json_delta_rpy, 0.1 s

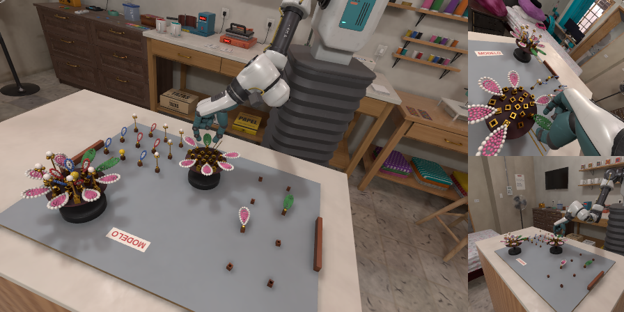R 462 -413 105, 0 -2 -100, 14 -99 3, 17, tips 15 24 124, 16 69 126, 6 44 72, -10 41 64, -22 39 58. Base. Camera 1015 -361 475, -80 5 -60, -7 98 16

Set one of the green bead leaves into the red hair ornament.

{"arm": {"position": {"x": 0.0, "y": 0.0, "z": 1.0}, "little": {"little_x": 0.8, "little_y": 0.0, "little_z": 1.1}}}
